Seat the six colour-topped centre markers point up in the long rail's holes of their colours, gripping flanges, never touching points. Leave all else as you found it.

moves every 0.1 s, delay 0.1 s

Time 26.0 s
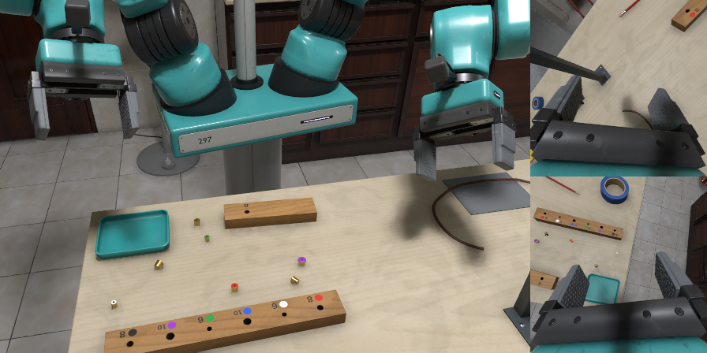C536 R445575375520565427416473453094 L565591375491563423434554553094

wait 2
R501501500
R503501500499499500500
R505502500499497500500
R507503500498497500500
R508503500498496499500
R510504501498495499500
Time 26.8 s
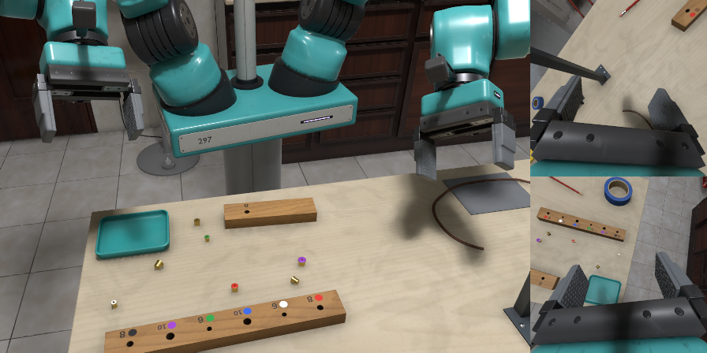C536 R447576375523564427418472450094 L565591375491563423434554553094

R512504501498494499500
R514505501498492499500
R515506502499491498500
R516507503499490498500
R518508504500489498500
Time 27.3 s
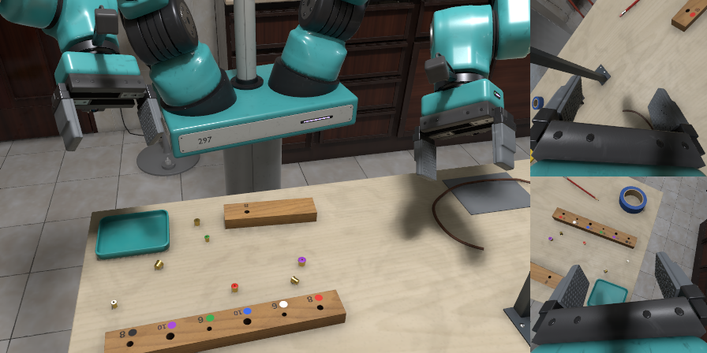C536 R454579375533560428424472441094 L565591375491563423434554553094

R518509505501489498500
R519509507501488498500
R518510508502487499500
R518511509503487499500
R517511509504487500500
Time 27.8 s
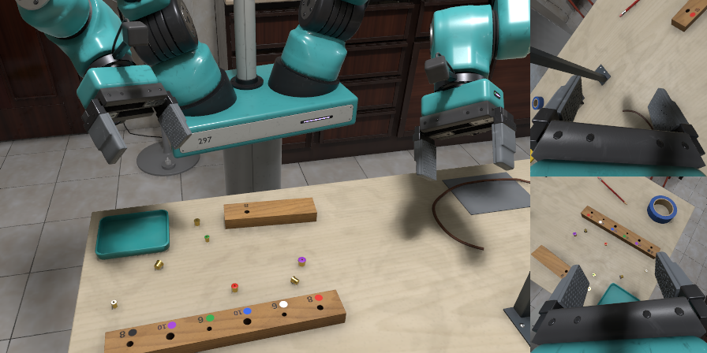C536 R464583378551560438438475425094 L565591375491563423434554553094

R516512510505487500500
R514512511506487501500
R512513511506487502500
R510512511506488503500
R508512510507488504500
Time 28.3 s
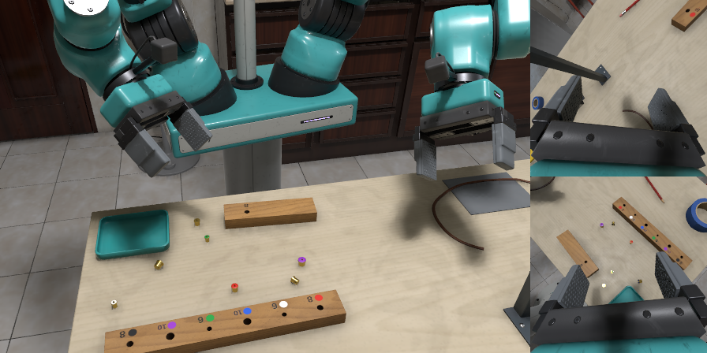C536 R472590384563565458459483410094 L565591375491563423434554553094

R507511510507489505500
R505511509507490505500
R504510507506491506500
R502509506506492506500
R501507505505493506500
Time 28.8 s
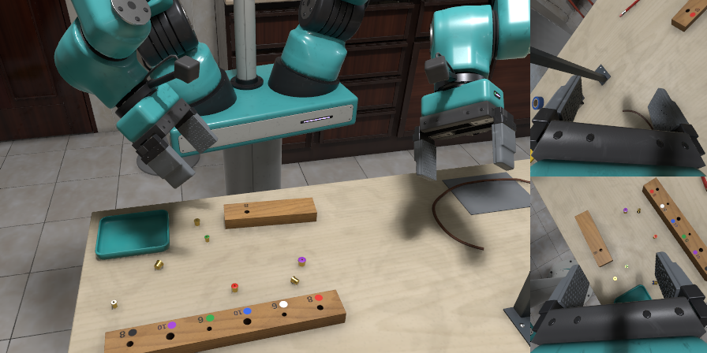C536 R476597389563576482481493402094 L565591375491563423434554553094

R500507504504495506500
R500506503504496506500
R500505502503496505500
R500504501502497504500
R500502501502498503500
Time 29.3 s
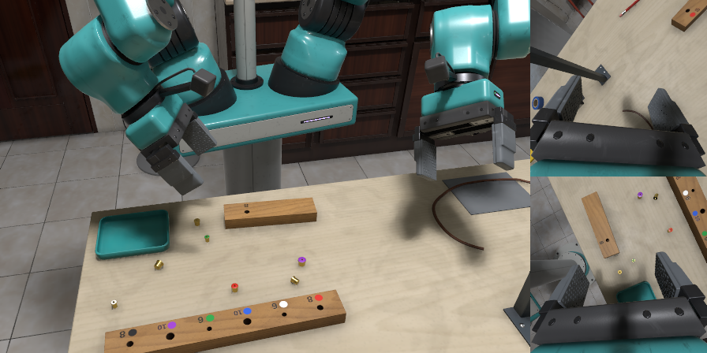C536 R476600391556583494491499400094 L565591375491563423434554553094

R500501501
hold
hold
R502517493500500500470
R503534485500500500460
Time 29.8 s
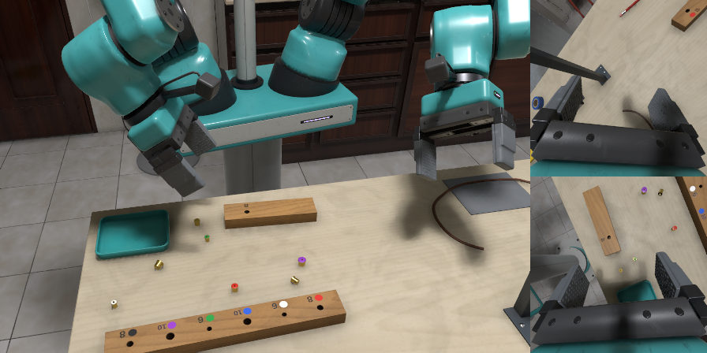C536 R476600391554584496492500400094 L565591375491563423434554553094

R504541483500500500460
R504537485500500500460
R502523491500500500460
hold
hold
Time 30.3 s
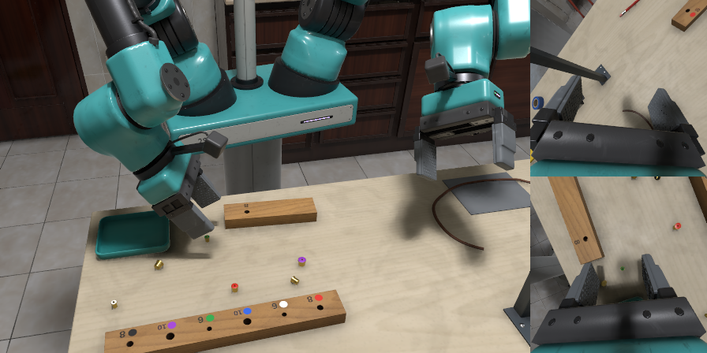C536 R477618384554584496492500400052 L565591375491563423434554553094

hold
hold
R505510500500500500491
R509519499500500500490
R507519499
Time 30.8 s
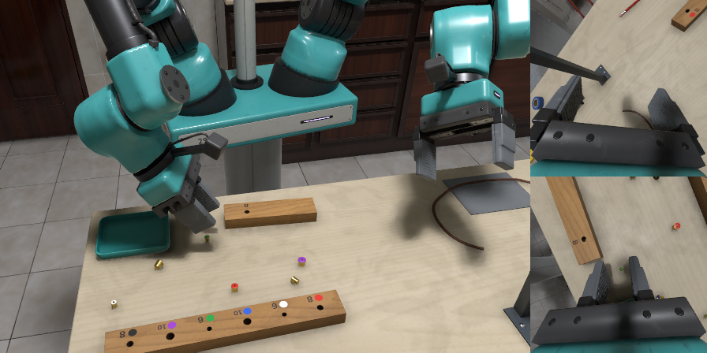C536 R478619384554584496492500400026 L565591375491563423434554553094

R503514500
R501508500
R501503500
hold
R500500500500500500491
hold
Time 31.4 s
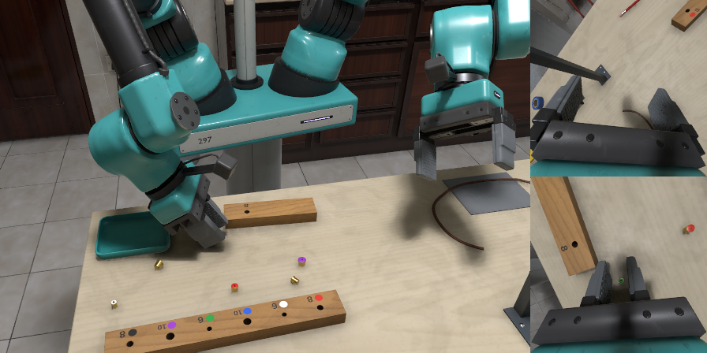C536 R480626384554584496492500400024 L565591375491563423434554553094

hold
hold
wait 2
R500500500500500500495
hold
R500500500500500500496
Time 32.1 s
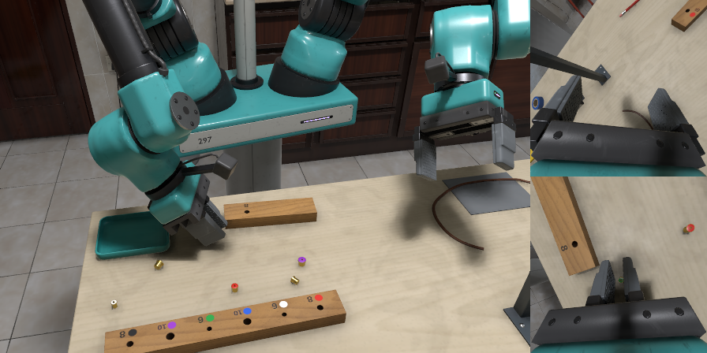C536 R480626384554584496492500400010 L565591375491563423434554553094

R500500500500500500497
R500500500500500500497
hold
R500493500
R500480500
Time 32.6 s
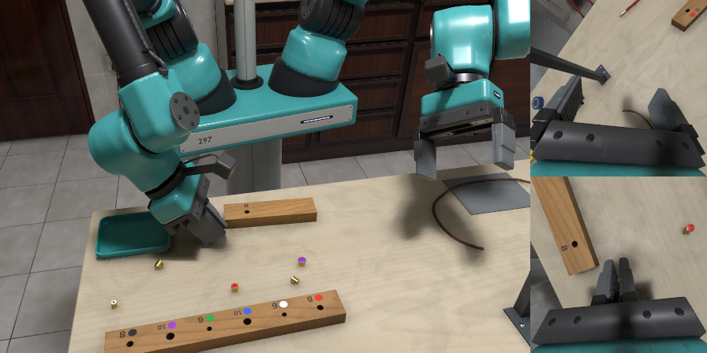C536 R480626384554584496492500400007 L565591375491563423434554553094

R499476491500501500500
R498482476500505500500
R497491462500508500500
R495496454500509500500
R495500450500510500500
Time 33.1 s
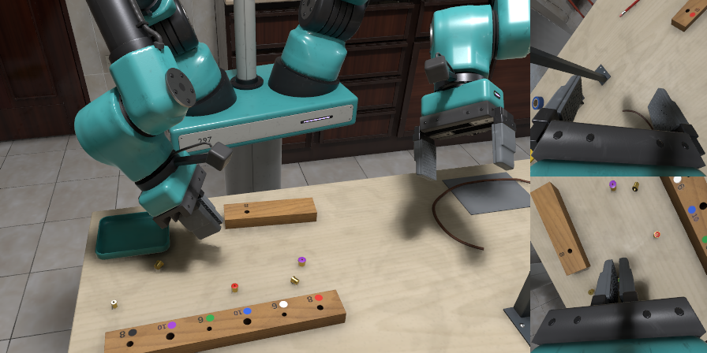C536 R479617371554584491484500401007 L565591375491563423434554553094

R495501450500511500500
R495501449500511500500
R495501449499511500500
R496501461499508500500
R498500481
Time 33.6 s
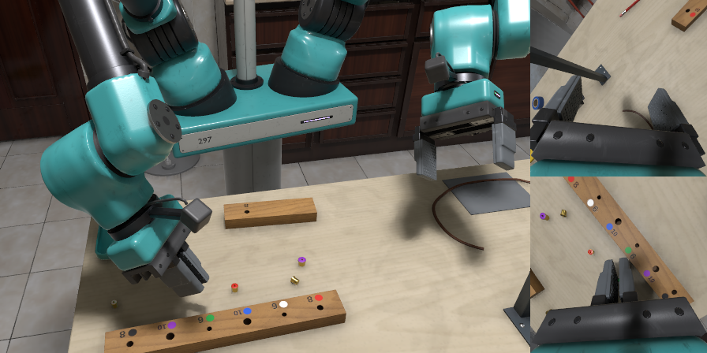C536 R476617347551584482467501406007 L565591375491563423434554553094

hold
R500500500
hold
R505501498
R513502495
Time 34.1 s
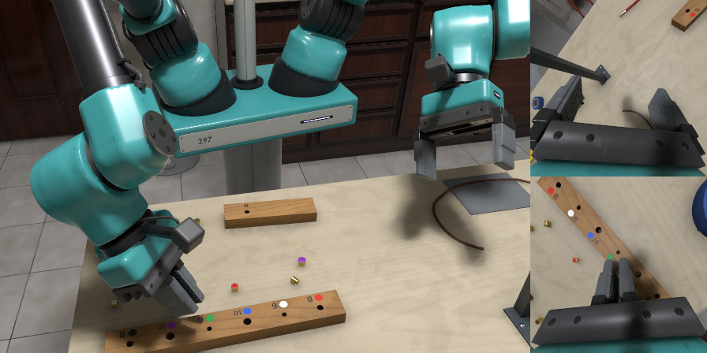C536 R476617342551584480464500407007 L565591375491563423434554553094

R518504493
R520505493
R516505495
R509506497
R503506499
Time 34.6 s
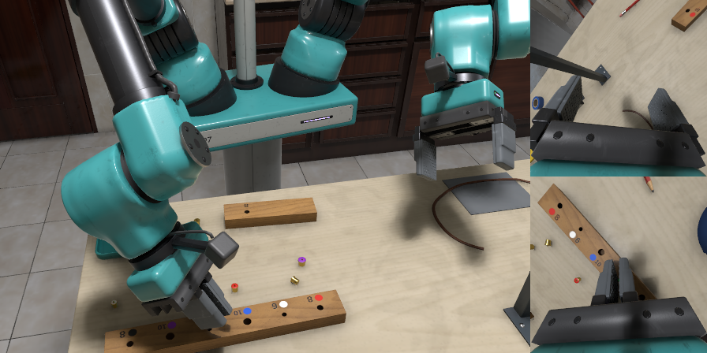C536 R485620339551584480464500407007 L565591375491563423434554553094

R501504500
R500503500
R500504500
R500504500
hold
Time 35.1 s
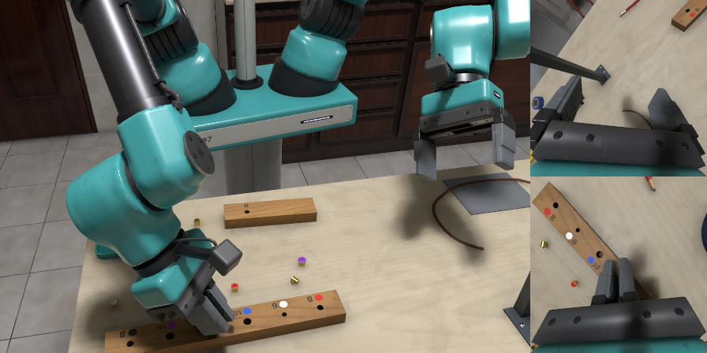C536 R485622338551584480464500407007 L565591375491563423434554553094

hold
hold
R500500500500500500510
hold
hold
hold
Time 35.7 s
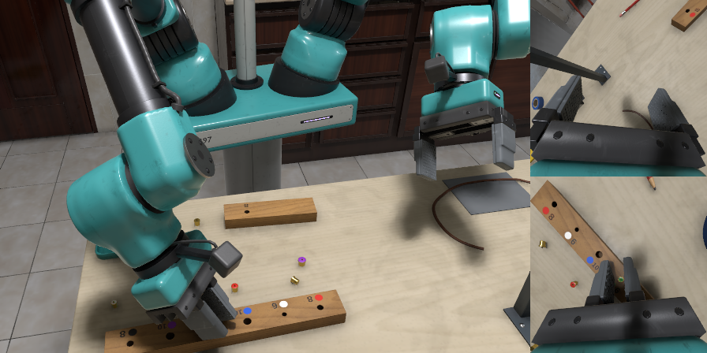C536 R485622338551584480464500407017 L565591375491563423434554553094

R501494504500499500503
R502484510500496500500
R504484520500491500507
R506493530500486500500
R507501536500483500507
